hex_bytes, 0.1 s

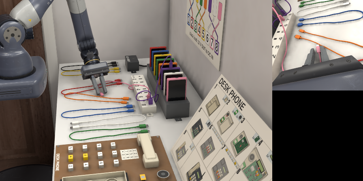R -153 719 1451, 31 70 -64, -91 1 -42, 21. Base. Camera 1535, 0 44 90, 100 1 0

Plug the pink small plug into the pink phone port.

800800800800800800FEE800800800
